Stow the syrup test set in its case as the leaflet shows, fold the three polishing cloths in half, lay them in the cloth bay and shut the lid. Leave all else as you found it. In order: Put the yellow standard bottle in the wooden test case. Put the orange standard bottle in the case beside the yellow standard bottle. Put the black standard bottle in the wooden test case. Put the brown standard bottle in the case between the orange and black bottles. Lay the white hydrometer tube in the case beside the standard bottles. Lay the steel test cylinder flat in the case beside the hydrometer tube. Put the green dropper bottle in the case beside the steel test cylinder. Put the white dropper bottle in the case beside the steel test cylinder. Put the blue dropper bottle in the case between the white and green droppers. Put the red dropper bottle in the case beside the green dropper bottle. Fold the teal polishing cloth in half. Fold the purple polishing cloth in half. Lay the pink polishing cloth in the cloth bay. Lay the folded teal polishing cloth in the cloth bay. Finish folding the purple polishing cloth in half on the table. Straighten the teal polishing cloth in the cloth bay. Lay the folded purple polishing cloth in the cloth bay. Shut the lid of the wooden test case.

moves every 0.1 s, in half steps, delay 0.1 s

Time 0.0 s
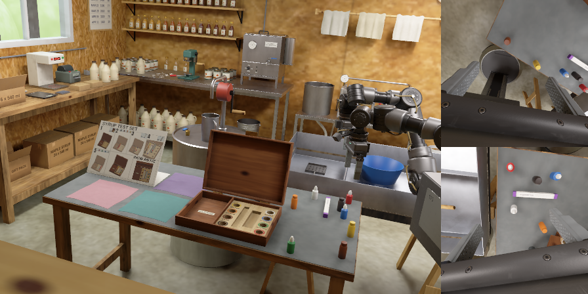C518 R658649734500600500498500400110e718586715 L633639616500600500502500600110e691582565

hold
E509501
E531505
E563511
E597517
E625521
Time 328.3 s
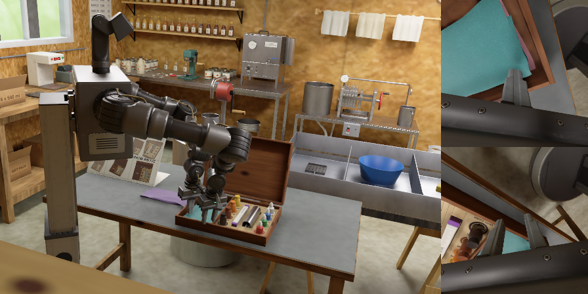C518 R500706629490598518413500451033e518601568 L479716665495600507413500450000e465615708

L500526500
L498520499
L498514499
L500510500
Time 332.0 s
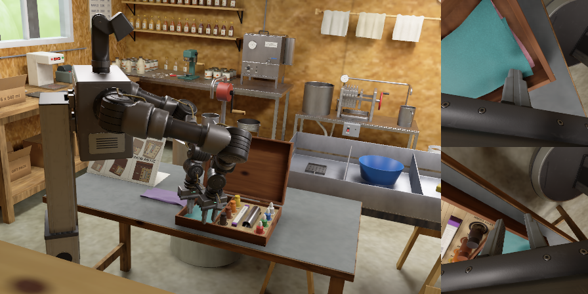C518 R500706629490598518413500451033e518601568 L479715664497600508408500462000e466613708

L496490501500536500520
L498490499500536500500
L498492499500536500505
L498492499500536500500
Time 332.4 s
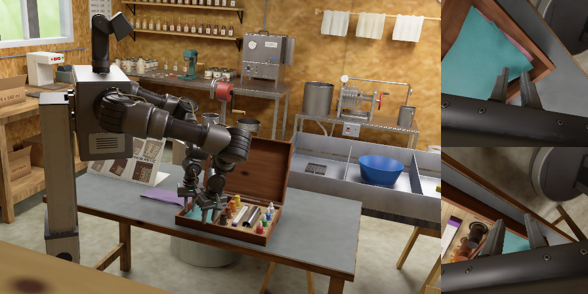C518 R500706629490598518413500451033e518601568 L478713664499600508401500486020e467611708

L497492501500536500506e508480496
L497490501500534500500
L497490501500534500500
L496492499500528500500
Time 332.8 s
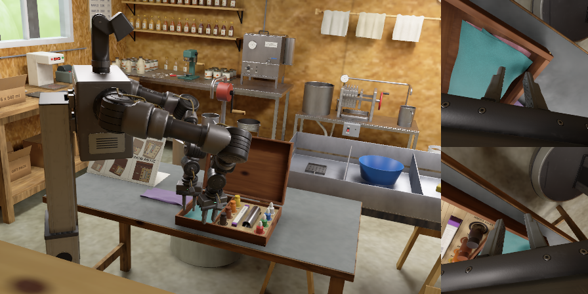C518 R500706629490598518413500451033e518601568 L478712664501600508401500510031e468607707

L498496499500522500500
L500496500
L500498500500504500503
hold
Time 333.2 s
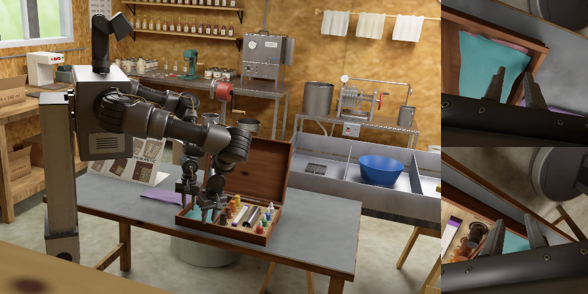C518 R500706629490598518413500451033e518601568 L478710664502600508403500526031e468605707

hold
hold
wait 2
R500500492 L498506499501502504497
R502500482 L494512498503504511494
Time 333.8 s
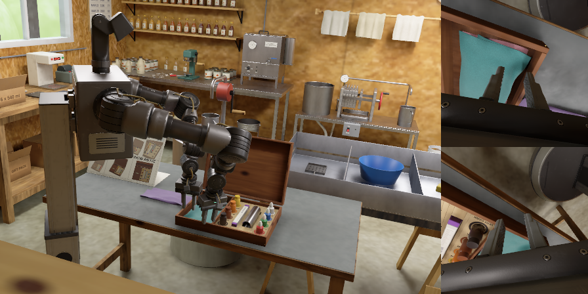C518 R500706629490598518413500451033e518601568 L478710664502600508403500526034e468605707

R501500471 L492518500503508518500
R501500463 L490522497504510522494
R501500463 L490526499504508522500
R502500467 L490526497504508520500
